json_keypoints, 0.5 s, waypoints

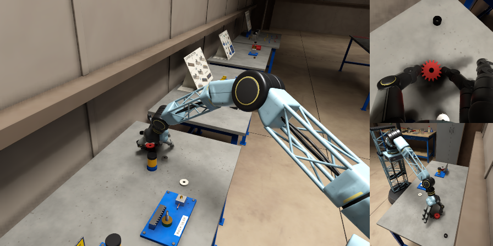R 1055 -140 30, 52 -15 -84, -29 -96 -1, 46, tips 0 -35 176, 30 111 168, 0 33 178, -30 111 167. Base. Camera 188 527 773, 60 -63 -49, -70 -71 6
{"arm": {"points": [992.2, -121.3, 130.2, 1064.5, -108.3, 29.8, 1045.6, -171.0, 29.5], "thumb": [0.0, -35.5, 175.6], "index": [30.3, 111.5, 167.6], "middle": [0.0, 33.3, 177.7], "ring": [-30.3, 110.9, 167.4]}, "base": [0.0, 0.0, 0.000]}

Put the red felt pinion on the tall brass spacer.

{"arm": {"points": [949.7, -103.2, 200.7, 1017.9, -91.5, 99.5, 1007.3, -141.0, 99.2], "thumb": [0.0, -21.9, 172.6], "index": [30.3, 100.2, 173.8], "middle": [0.0, 12.7, 171.8], "ring": [-30.3, 95.7, 175.9]}}
